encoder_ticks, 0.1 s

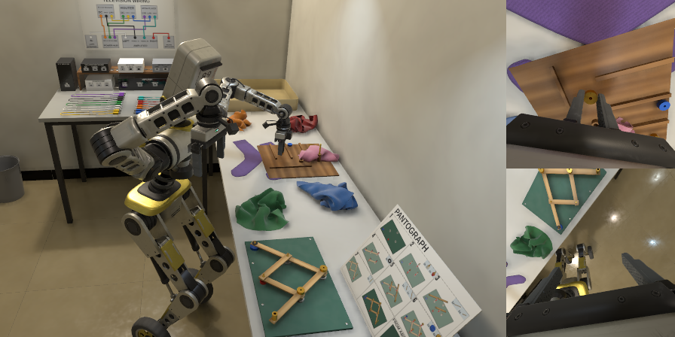R joints 157 49 -115 94 -46 115 -135, 330 -268 421, 0 0 -100, 0 -100 0, 110. L joints 72 113 -86 110 -88 76 5, 237 539 61, 0 1 -100, -13 99 1, 23. Torso joints 334. Base. Camera 863 -1123 999, -36 78 -51, 89 45 5
3833,2611,736,3115,1523,3358,508,110,2872,3333,1068,3302,1045,2910,2103,23,334,0,0,2048

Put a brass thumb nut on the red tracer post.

3833,2611,736,3116,1522,3357,508,110,2911,3339,1150,3312,1073,3028,2111,0,335,0,0,2048
